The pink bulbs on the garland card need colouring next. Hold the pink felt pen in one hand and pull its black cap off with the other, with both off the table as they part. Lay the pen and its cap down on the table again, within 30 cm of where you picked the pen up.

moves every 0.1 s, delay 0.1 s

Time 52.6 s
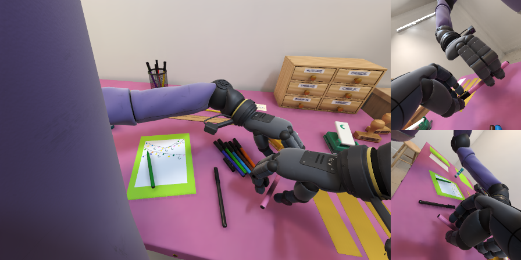C537 R531567293488598518427479565015t517525605i526555607m507555607e567480218 L544564305543582462439558555006t516472605i526450606m507450606e445536314

Rt500503500i500495500m500495500
R500498499i500495500m500495500
Rt500503500i500495500m500495500
Rt500499501i500495500m500499500
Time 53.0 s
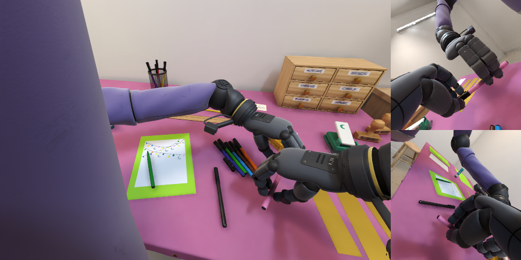C537 R531567293488598518427479565007t517527605i526550607m507550607e567479218 L544564305543582462439558554006t516472605i526450606m507450606e445536314

Rt500501500i500499499m500499499
Rt500505499i500497498m500499499
Rt500508498i500496498
Rt501511497i500493497m500497499
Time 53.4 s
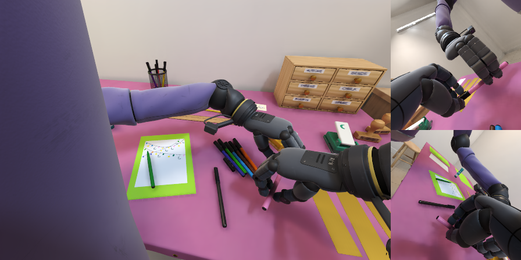C537 R531567293488598518427479565006t517527606i526548606m507548606e567479218 L544564305543582462439558554006t516471605i526450606m507450606e445536314

Rt501513496i500491496m500496498
hold
Rt501513496i500490496m500494498
hold
hold
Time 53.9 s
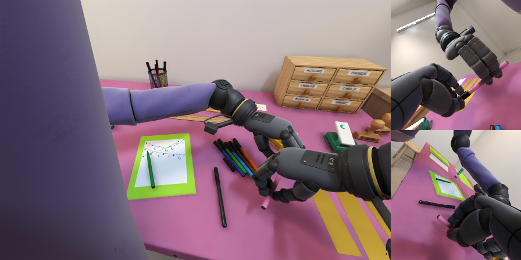C537 R531567293488598518426479565004t517529605i526548606m507548606e567479218 L544564305543582462439558555006t516471605i526450606m507450606e445536314

Lt500499500i500501500m500501500
Lt500501500i500500499m500500499
Lt500502500i500498500m500498500
Lt500505500i500495500m500495500
